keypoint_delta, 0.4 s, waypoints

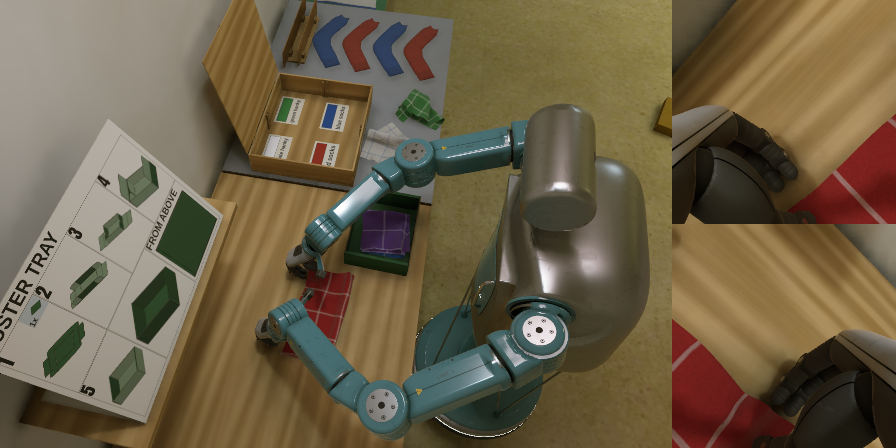R -74 1227 587, 30 95 -8, -92 31 24, 30, tips 15 24 124, 21 69 125, 4 69 125. L -135 1228 406, 31 95 -8, 92 -32 -25, 30, tips 15 -25 124, 21 -70 125, 4 -69 125. Base. Camera 1256, 0 85 52, 100 0 0

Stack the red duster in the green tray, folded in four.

R525461482492511533453505504t500492500i500509500m500508500 L519460500474511473455505519t500509500i500492500m500492500
